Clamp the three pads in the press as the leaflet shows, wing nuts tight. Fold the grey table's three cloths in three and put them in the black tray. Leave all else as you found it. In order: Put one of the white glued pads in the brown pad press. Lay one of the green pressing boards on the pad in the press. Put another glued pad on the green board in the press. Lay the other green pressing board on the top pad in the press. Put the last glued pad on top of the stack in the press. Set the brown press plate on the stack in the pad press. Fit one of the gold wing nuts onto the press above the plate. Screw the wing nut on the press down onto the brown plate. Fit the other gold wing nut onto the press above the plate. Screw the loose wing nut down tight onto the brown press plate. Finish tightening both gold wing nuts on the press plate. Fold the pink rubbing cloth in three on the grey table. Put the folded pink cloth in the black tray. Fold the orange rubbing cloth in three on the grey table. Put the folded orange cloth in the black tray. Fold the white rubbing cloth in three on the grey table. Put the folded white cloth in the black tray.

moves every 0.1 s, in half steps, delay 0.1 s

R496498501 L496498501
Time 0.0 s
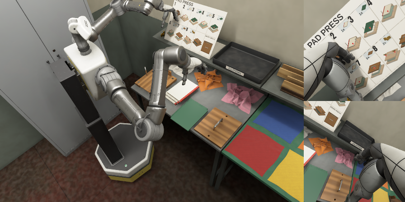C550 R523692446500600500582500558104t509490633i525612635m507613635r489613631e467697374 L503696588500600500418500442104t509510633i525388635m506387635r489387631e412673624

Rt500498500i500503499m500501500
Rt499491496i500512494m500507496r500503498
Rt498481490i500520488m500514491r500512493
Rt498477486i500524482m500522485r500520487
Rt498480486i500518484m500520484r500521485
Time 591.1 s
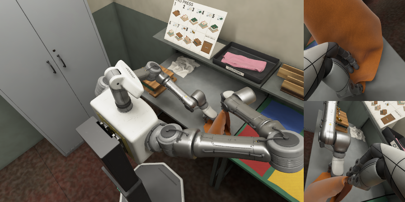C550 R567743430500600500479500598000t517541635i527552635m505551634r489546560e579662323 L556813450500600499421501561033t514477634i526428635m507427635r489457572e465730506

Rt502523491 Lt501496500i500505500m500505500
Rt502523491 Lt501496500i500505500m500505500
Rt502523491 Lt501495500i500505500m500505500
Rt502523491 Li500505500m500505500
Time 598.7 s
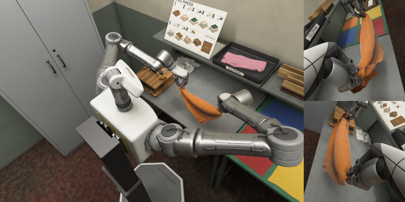C550 R565750433500600500469500595000t517541635i527552635m506551634r489546560e582665328 L512751487499600499405499531000t516464634i527450634m507450635r489453560e410687534

Rt502522491 Lt502478492
Rt502522492 Lt502478492
Rt502522492 Lt502478492
Rt502522492 Lt502478492
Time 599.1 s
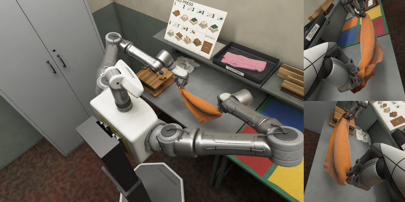C550 R565750433500600500469500595000t517541635i527552635m506551634r489546560e582665328 L512751487499600499405499531000t516464634i527450634m507450635r489453560e410687534

Rt502522491 Lt502478492
Rt502522491 Lt502478492
Rt502522491 Lt502478492
Rt502522492 Lt502478492
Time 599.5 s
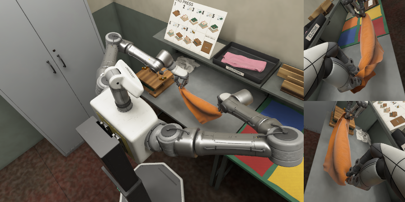C550 R565750433500600500469500595000t517541635i527552635m506551634r489546560e582665328 L512751487499600499405499531000t516464634i527450634m507450635r489453560e410687534

Rt502522492 Lt502478492
Rt502522492 Lt502478492
Rt502522491 Lt502478492
Rt502522491 Lt502478492
Rt502522491 Lt502478492
Rt502522492 Lt502478492
R495502503t502522492 L495502503t502477492
R488508512t502522492 L490508511t502477492
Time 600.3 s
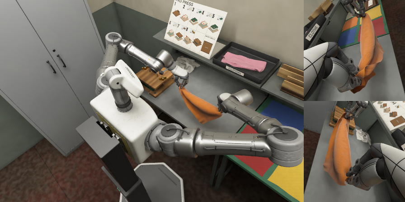C550 R565750433500600500469500595000t517541635i527552635m506551634r489546560e582666329 L512751487499600499405499531000t516464634i527450634m507450635r489453560e410687534

R482518521t502522491 L487516518t502478492
R479524529t502522491e513518543 L484524524t502478492
R482532534t502522491 L487532528500498498500t502478492e484510499
R490538537t502522492 L492540533t502477492
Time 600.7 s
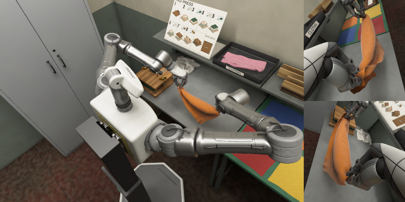C550 R562755438500600500469500595000t517541635i527552635m506551634r489546560e584669336 L510755491499600499405499531000t516464634i527450634m507450635r489453560e406688533

R500546538t502522492 L502546537500498500500t502477492
R509548540500502498500t502522492 L512548538t502478492
R518548539502504498500t502522491 L518550538502498500500t502478492
R522548538t502522491 L522548536502496500500t502478492
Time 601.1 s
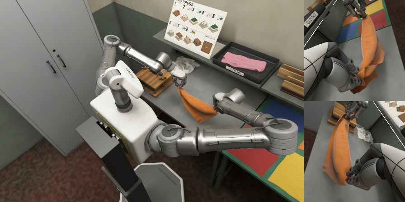C550 R562765446500600499470501595000t517541635i527552635m506551634r489546560e587678345 L511765499499600499405500530000t516464634i527450634m507450635r489453560e407693533

R527546535t502522491 L527546535t502477492
R529544535500502500500t502522492 L529544535500498498500t502477492
R531544534t502522492 L529544535t502478492
R531544534500502498500t502522492e502520551 L531544534500498498500t502478492
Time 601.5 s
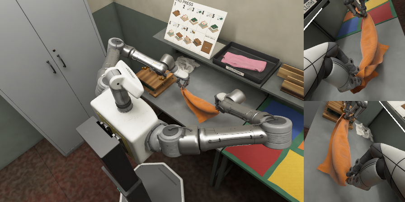C550 R568774454499600499471501596000t517541635i527552635m506551634r489546560e588684354 L517775506499600499404499528000t516464635i527450634m507450635r489453560e412698533

R531544534502502498500t502522491 L531546532t502478492
R531546532502502498500t502522491 L532546530502496498500t502477492
R530552527t502522491 L530550527502496500500t502477492
R530548529500504498500t502522492 L530546527t502478492
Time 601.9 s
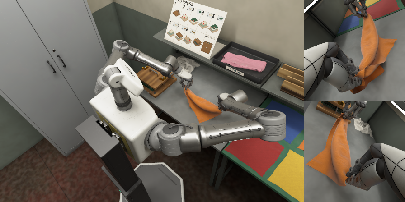C550 R575785461499600500472500596000t517541635i527552635m506551634r489546560e588688364 L524785513499600499404500527000t516464635i527450634m507450635r489453560e419703532

R530546529t502522492 L530548529502498498500t502478492
R530546529502504498500t502522492 L530548529500496498500t502478492
R530544527502504498500t502522491 L528544527t502477492
R528542525500504498500t502522491 L526540525502496498500t502477492
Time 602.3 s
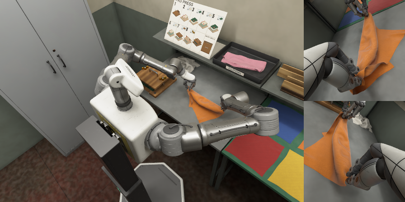C550 R581795468499600500475500597000t517541635i527552635m506551634r489546560e586695372 L531795520499600499403500525000t516464634i527450634m507450635r489453560e427709530

R524536524500504498500t502522491 L527536523502496498500t502478492
R521532522t502522492 L523534522502496500500t502478492
R519530519500504498500t502522492 L521528520502496500500t502478492
R517524517t502522492 L517524517t502477492
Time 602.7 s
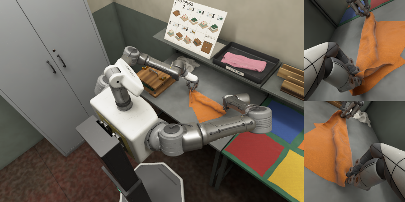C550 R587803473500600500477500597000t517541635i527552635m506551634r489546560e584702378 L536803525499600499403499523000t516464634i527450634m507450635r489453560e434714527

R514522514t502522491 L514522514500498498500t502477492
R512516512500502500500t502522491 L512518510500498498500t502478492
R509512508500502500500t502522491 L509512508t502478492
Rt502522492 L504504501502498500500t502478492
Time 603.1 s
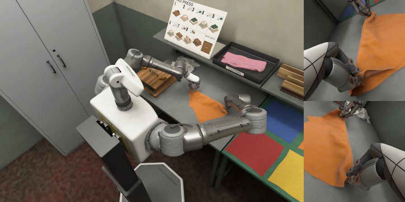C550 R590808476499600499478501598000t517541635i527552635m506551634r489546560e582708381 L539808528500600499402500521000t516464634i527450634m507450635r489453560e438717525

Rt502522492 Lt502477492
R496498497t502522492 Lt502477492
Rt502522491 Lt502478492
Rt502522491 Lt502478492
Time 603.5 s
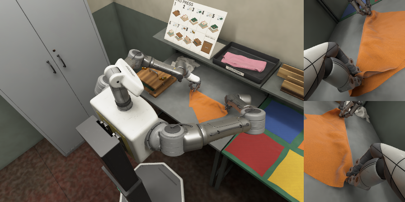C550 R591808476500600500479500598000t517541635i527552635m506551634r489546560e582708381 L540808528499600500402499520000t516464635i527450634m507450635r489453560e438717525

Rt502522491 L498500500t502481494i497505498m499505496r500500501
Rt502522492 Lt500494497i500493501m500491499r500502505
Rt502522492 L498502498t499508499i500478502m500482500r500501506
Rt502522492 Lt498512500i500477502m500479501r500503508
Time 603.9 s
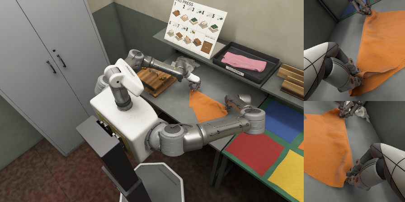C550 R591808477500600500479500598000t517541635i527552635m506551634r489546560e582708381 L540809529499600500402499520000t516462634i526447635m507445634r489455563e438717525

Rt502522491 Lt498514501i500480499m499481501r500502507
Rt502522491 Li499490498
Rt502522491 L498494498t500502500m500495500
Rt502522492 Li500499500m500499500
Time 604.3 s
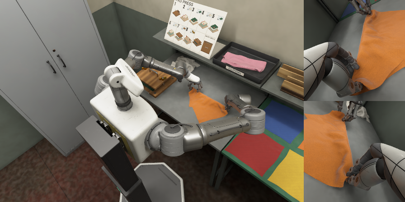C550 R591808477500600500479500598000t517541635i527552635m506551634r489546560e582708381 L540809529499600500402499520036t514475634i526424635m506423635r489457571e438717525

Rt502522492 L496490497
Rt502522492 L497488495
Rt502522491 L497488495
Rt502522491
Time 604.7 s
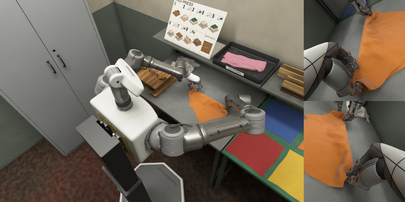C550 R591808477500600500479500598000t517541635i527552635m506551634r489546560e582708381 L540808528499600500402499520036t514475634i526423636m507423635r489457572e438716526

Rt502522491
Rt502522492
Rt502522492
Rt502522492
Rt503522491
Rt502522491
Rt502522491 L499496496
Rt502522492
Rt502522492
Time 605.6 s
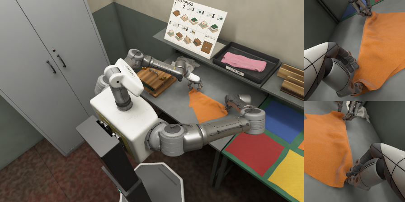C550 R591808477500600500479500598000t517541635i527552635m506551634r489546560e582708381 L540807528499600500402499520036t514475634i526423636m507423635r489457572e437716526

Rt502522492
Rt503522491 L496494497
Rt502522491 L495480495500496500500
Rt502522491 L493464491500490500500
Rt502522492 L490450486500484500500
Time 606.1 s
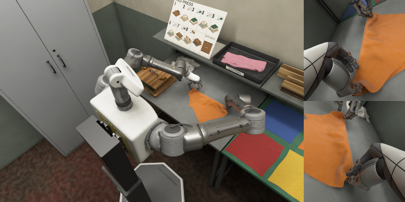C550 R591808477500600500479500598000t517541635i527552635m506551634r489546560e582708381 L539804528499600500401499517036t514475634i526423636m507423635r489457572e435715527

Rt502522492 L487448480500480500500
Rt502522492 L489462468500474500500
Rt503522491 L493480456500470500500
Rt502522491 L494494450500466500500
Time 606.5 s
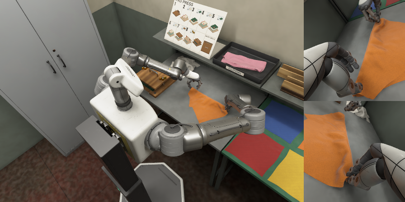C550 R591808476500600500479500598000t517541635i527552635m506551634r489546560e582708381 L538796522499600500400499499036t514475634i526423636m507423635r489457572e429716528

Rt502522491 L496498449500464500500
Rt502522492 L496500449500464500500
Rt502522492 L497498447500464500500
Rt502522492 L497498447500464500500
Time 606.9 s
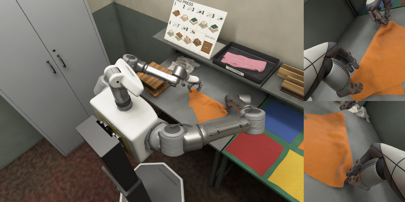C550 R591808477500600500479500598000t517541635i527552635m506551634r489546560e582708381 L537795512500600499404499474036t514475634i526423636m507423635r489457572e427727524

Rt503522492 L497498447500466500500e522538477
Rt502522491 L496500449502466500500
Rt502522491 L496500449502464502500
Rt502522491 L497498447500464502500
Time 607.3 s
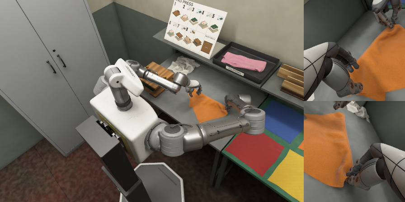C550 R591808477500600500479500598000t517541635i527552635m506551634r489546560e582708382 L537795502500600500414500450036t514475634i526423636m507423635r489457572e431736519

Rt502522492 L497498447500466502500
Rt502522492 L496498449502466500500
Rt502522492 L498500449502464500500e543532463
Rt502522491 L501506445502464502500
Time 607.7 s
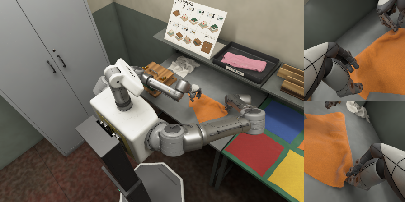C550 R591808476500600500479500598000t517541635i527552635m506551634r489546560e582708382 L536794493500600499427500432036t514475634i526423636m507423635r489457572e435742514

Rt502522491 L503512444502466502500
Rt502522491 L506518440502466502500
Rt502522492 L510520441502464500500
Rt502522492 L510524439502464500500
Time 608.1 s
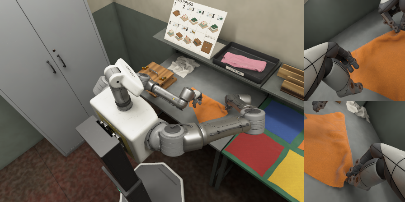C550 R591808476500600500479500598000t517541635i527552635m506551634r489546560e582708382 L538798480500600500450500414036t514475634i526423636m507423635r489457572e447752501

Rt502522492 L510524441502466500500e552530434
Rt502522491 L509522445504470501500
Rt502522491 L508518451504472501500
Rt502522491 L507520457502474500500
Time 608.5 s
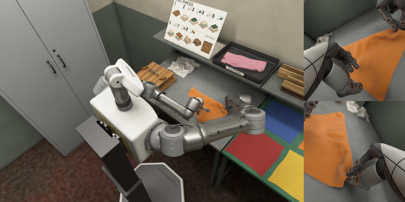C550 R591808476500600500479500598000t517541635i527552635m506551634r489546560e582708382 L541802469500600502471502404036t514475634i526423636m507423635r489457572e456758487

Rt502522492 L506522463500478500500
Rt502522492 L505526472500482500500
Rt502522492 L503528480500486500500
Rt503522491 L500526486500492500500
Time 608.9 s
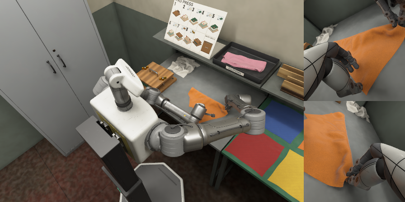C550 R591808476500600500479500598000t517541635i527552635m506551634r489546560e582708382 L542807463500600502483502401036t514475634i526423636m507423635r489457572e460761480

Rt502522491 L499520492500496500500
Rt502522491 L498510498
Rt502522492
Rt502522492
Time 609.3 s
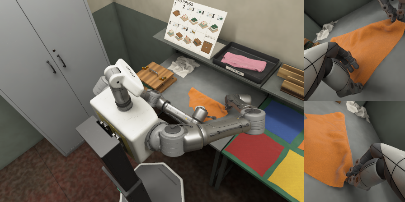C550 R591808476500600500479500598000t517541635i527552635m506551634r489546560e582708382 L543811462499600502486502401036t514475634i526423636m507423635r489457572e460762476

Rt502522492
Rt503522492
Rt502522491
Rt502522491 L498498502
Rt502522491
Rt502522492
Rt502522492
Rt502522492
Rt502522491
R494498499t502522491 L498502502502500498500
R492498499t502522491 L497508504
R490498498t502522492 L497512504
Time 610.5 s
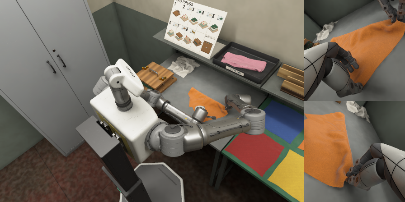C550 R591808476500600500479500598000t517541635i527552635m506551634r489546560e582708382 L543812462500600503486503401036t514475634i526423636m507423635r489457572e460762476

R490498498t502522492 L497510504
R488500498t502522492 L496506501e504496503
R488500498t502522491 L496504499e506496503
R490500498t502522491 L496504499502500500500
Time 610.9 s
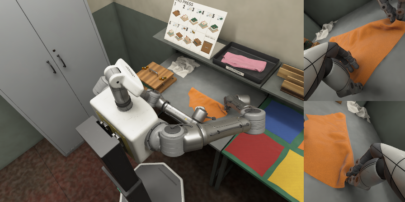C550 R589809476500600500479500598000t517541635i527552635m506551634r489546560e582707382 L543813463500600503486503401035t514475634i526423636m507423635r489457572e460762476

R492498499t502522491
Rt502522492 L498504502
Rt502522492 Lt500501501
Rt502522492
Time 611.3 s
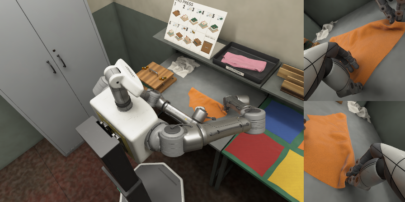C550 R589809476500600500479500598000t517541635i527552635m506551634r489546560e582707382 L543813463500600503486503401036t514475634i526423636m507423635r489457572e460762476

Rt503522492
Rt502522491 Lt500499500i500503500m500502500
Rt502522491 Lt501495500i500506500m500505500
Rt502522491 L496506499
Rt502522492 Lt501495500i500506500m500505500
Rt502522492 L496506501t501495500i500506500m500505500
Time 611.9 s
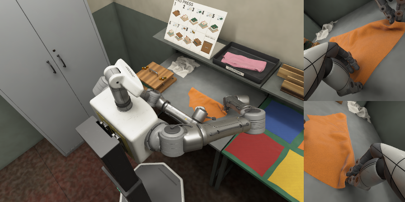C550 R589809476500600500479500598000t517541635i527552635m506551634r489546560e582707382 L543813462500600503486503401028t515472634i526429636m507428635r489457572e460762476

Rt502522492 Lt501495500i500506500m500505500
Rt502522491 Lt501495500i500506500m500505500
Rt502522491 Lt501495500i500506500m500505500
Rt502522491 Lt501495500i500506500m500505500
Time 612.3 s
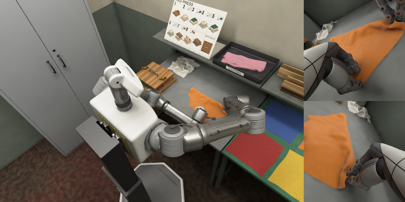C550 R589809476500600500479500598000t517541635i527552635m506551634r489546560e582707382 L543813462500600503486503401017t515468634i526436636m507434635r489457572e460762476

Rt502522492 Lt501495500i500507500m500505500
Rt502522492 Lt501495500i500507500m500505500
Rt502522492 Lt501495500i499507499m500505500
Rt503522492 Lt501495500i499507498m500505500
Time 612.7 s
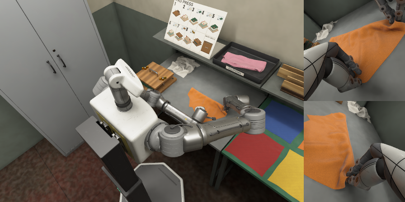C550 R589809476500600500479500598000t517541635i527552635m506551634r489546560e582707382 L543813462500600503486503401005t516463635i526443636m507440635r489457572e460762476

Rt502522491 Lt501495500m500505500
Rt502522491 Lt501494500m500505500
Rt502522491 Lt500498500m500505500
Rt502522492 Lt501493497i499502499m500503498r500500499
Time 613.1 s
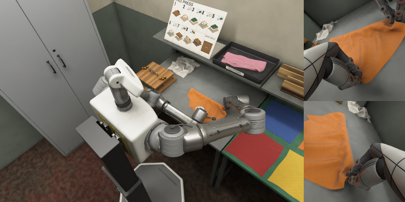C550 R589809476500600500479500598000t517541635i527552635m506551634r489546560e582707382 L543813462500600503486503401000t517460635i526448635m507446636r489457572e460762476

Rt502522492 Lt502484495i498506498m499506496r500500497
Rt502522492 Lt503477491i497509496m499509494
Rt502522491 Lt502479492i497509496r500500497
Rt502522491 Lt502481492r500500497
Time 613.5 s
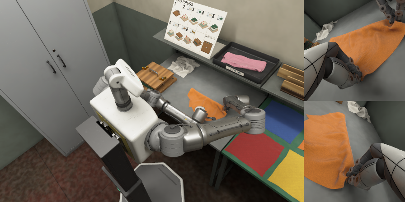C550 R589809476500600500479500598000t517541635i527552635m506551634r489546560e582707382 L543813463500600503486503401000t518456634i526449635m506447635r489457569e460762476

Rt502522491 Lt502481492r500500497
Rt502522492 Lt502481492r500500497
Rt502522492 Lt502481492r500499497
Rt502522492 Lt502481492r500499497
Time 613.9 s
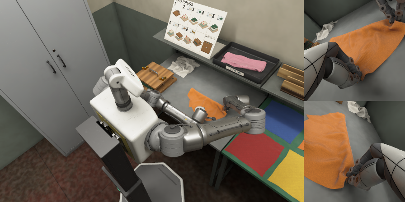C550 R589809476500600500479500598000t517541635i527552635m506551634r489546560e582707382 L543813463500600504486503401000t518455634i526449635m507447635r489457565e460762476

Rt503522491 Lt502481492r500499497
Rt502522491 Lt502481492
Rt502522491 Lt502481492r500499498
Rt502522492 Lt502481492
